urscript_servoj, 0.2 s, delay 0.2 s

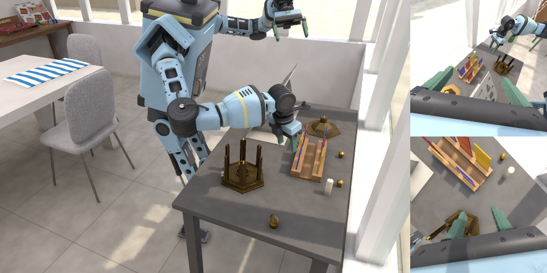R joints 57 59 -45 99 -106 83 -16, 487 -360 192, 18 19 -96, 72 -69 0, 55. L joints 79 38 -42 113 -91 72 -11, 466 66 462, 26 -78 -57, -96 -25 -10, 110. Torso joints 499. Base. Camera 446 -1262 806, -23 80 -55, 97 25 -4
servoj([1.0002, 1.0354, -0.7840, 1.7274, -1.8467, 1.4403, -0.2854]) # right
rq_move(127) # right
servoj([1.3862, 0.6582, -0.7279, 1.9752, -1.5821, 1.2600, -0.1979]) # left
rq_move(0) # left
set_torso([0.499])
set_base([0.000, 0.000, 0.0000])

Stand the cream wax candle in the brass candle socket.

servoj([1.0701, 0.8454, -0.8053, 1.3846, -1.9766, 1.2490, -0.2078]) # right
servoj([1.3906, 0.6578, -0.7258, 1.9765, -1.5808, 1.2617, -0.1961]) # left
set_torso([0.498])
